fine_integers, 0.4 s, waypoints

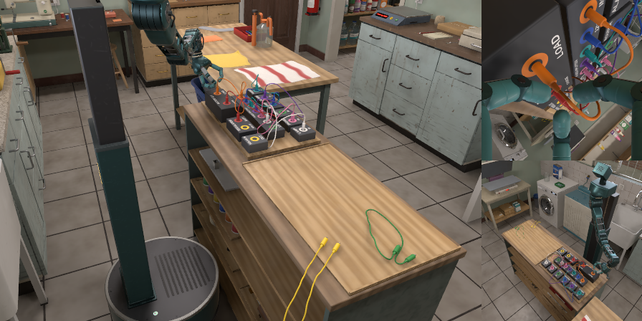R 418 343 1015, 43 -65 -63, 40 -48 78, 25, tips 0 -21 137, 18 10 136, -18 11 137. Base. Camera -176 -1295 1717, 34 77 -54, 92 -40 1
41793,34274,101543,21437,7265,2708,2520,0,-2085,13674,1800,1040,13628,-1824,1053,13664,0,0,0

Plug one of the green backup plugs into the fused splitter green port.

40531,36301,106589,21430,7254,2709,2420,0,-2140,13708,1804,1068,13643,-1767,1055,13663,-1,0,0
